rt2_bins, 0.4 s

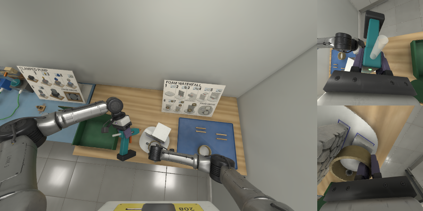R 210 15 92, 0 0 -100, -95 -31 0, 10. L 307 176 322, -72 -23 -65, 24 80 -55, 32. Base. Head 0 69. Camera 216 0 982, 36 0 -93, 0 -100 0

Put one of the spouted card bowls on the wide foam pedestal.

0 128 128 117 128 128 128 235 128 128 128 128 128 128 254 128 128 128 128 128
